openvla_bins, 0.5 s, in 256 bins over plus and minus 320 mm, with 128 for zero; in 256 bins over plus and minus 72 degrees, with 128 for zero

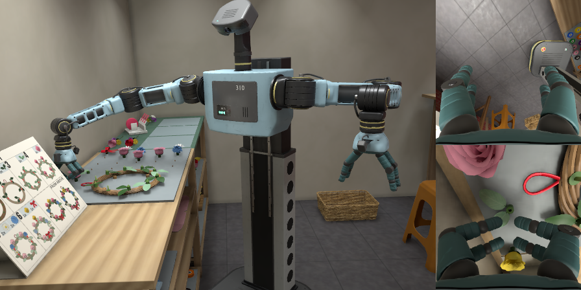R -595 147 1434, 2 99 15, 98 1 -21, 15, tips 19 -15 109, 19 16 109, -19 15 109, -19 -14 109. L 406 93 981, 5 97 25, -79 -12 61, 112, tips 19 66 131, 19 -66 131, -19 -66 131, -19 66 131. Base. Camera 513, -5 -97 -25

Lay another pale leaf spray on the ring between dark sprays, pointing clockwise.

129 137 130 128 128 128 21 128 130 128 128 126 128 128 126 128 128 130 128 128 128 128 128 128 128 255 128 128 128 128 128 128 128 128 128 128 128 128 128 128 128
